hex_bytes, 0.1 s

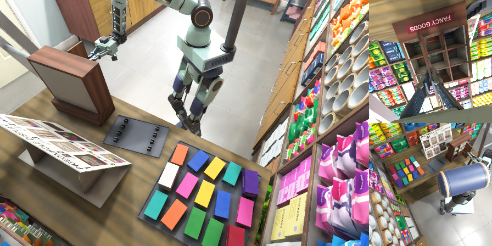R -436 626 791, -36 -3 -93, 93 0 -36, 4. Base. Camera 1656, 6 82 57, 100 -7 0

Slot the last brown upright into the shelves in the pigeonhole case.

80180282D800800800FFF800800800
